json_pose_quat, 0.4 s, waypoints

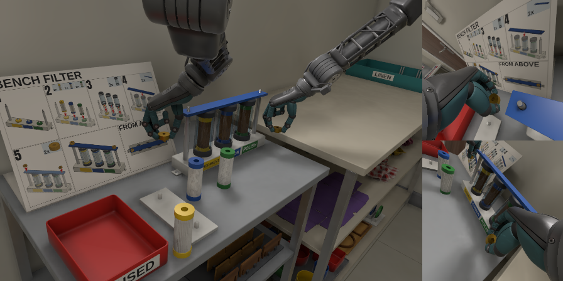R 162 -203 96, 0 0 -100, 82 57 0, 21, tips 15 28 124, 24 63 125, 7 66 125, -10 43 56. L 259 174 139, 0 0 -100, -67 -74 1, 22, tips 15 -27 124, 24 -63 125, 7 -65 125, -10 -43 55. Base. Camera -324 630 487, 61 -66 -44, -70 -71 9
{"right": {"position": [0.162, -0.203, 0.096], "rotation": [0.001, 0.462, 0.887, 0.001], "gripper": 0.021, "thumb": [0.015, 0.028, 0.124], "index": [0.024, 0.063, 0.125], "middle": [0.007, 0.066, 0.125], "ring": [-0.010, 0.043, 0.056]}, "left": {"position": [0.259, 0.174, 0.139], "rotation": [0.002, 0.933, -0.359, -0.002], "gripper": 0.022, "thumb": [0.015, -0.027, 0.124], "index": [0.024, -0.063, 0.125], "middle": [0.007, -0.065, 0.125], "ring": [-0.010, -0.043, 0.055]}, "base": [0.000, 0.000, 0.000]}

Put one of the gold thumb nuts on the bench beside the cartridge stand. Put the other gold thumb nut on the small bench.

{"right": {"position": [0.152, -0.202, 0.026], "rotation": [0.002, 0.531, 0.848, -0.001], "gripper": 0.006, "thumb": [0.015, 0.035, 0.122], "index": [0.024, 0.060, 0.124], "middle": [0.007, 0.062, 0.123]}, "left": {"position": [0.259, 0.184, 0.045], "rotation": [0.003, 0.875, -0.485, -0.001], "gripper": 0.006, "thumb": [0.015, -0.037, 0.122], "index": [0.023, -0.060, 0.124], "middle": [0.006, -0.060, 0.123]}}
